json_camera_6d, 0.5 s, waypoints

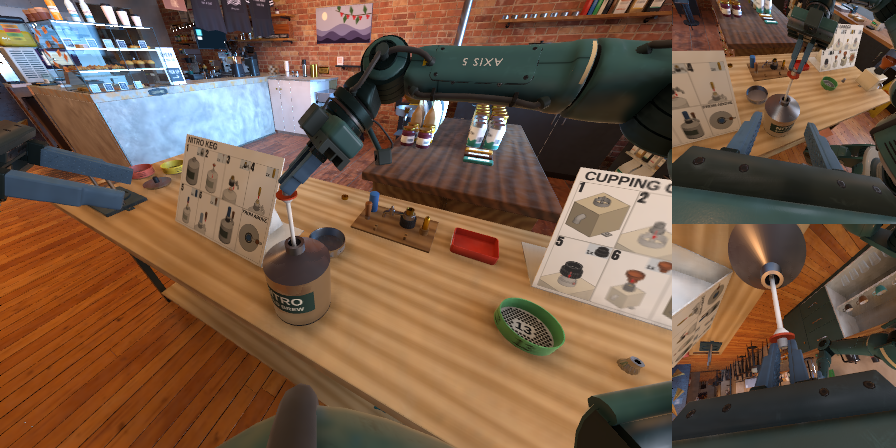R -76 -66 356, -70 67 25, 29 58 -76, 12. L -261 -46 263, 74 17 65, 49 52 -70, 60. Base. Head -8 37. Camera 473, 0 -80 -60
{"right": {"position": [-0.076, -0.066, 0.356], "rotation": [0.656, 0.454, 0.603, 0.294, 0.583, -0.758], "gripper": 0.012}, "left": {"position": [-0.261, -0.046, 0.263], "rotation": [0.454, -0.836, -0.308, 0.489, 0.523, -0.698], "gripper": 0.060}, "base": [0.000, 0.000, 0.000], "head": [-0.138, 0.648]}

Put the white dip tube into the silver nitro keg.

{"right": {"position": [-0.075, -0.013, 0.395], "rotation": [0.656, 0.454, 0.603, 0.293, 0.583, -0.758], "gripper": 0.007}, "left": {"position": [-0.260, -0.046, 0.263], "rotation": [0.455, -0.836, -0.308, 0.489, 0.523, -0.698], "gripper": 0.060}, "base": [0.000, 0.000, -0.001], "head": [-0.138, 0.649]}
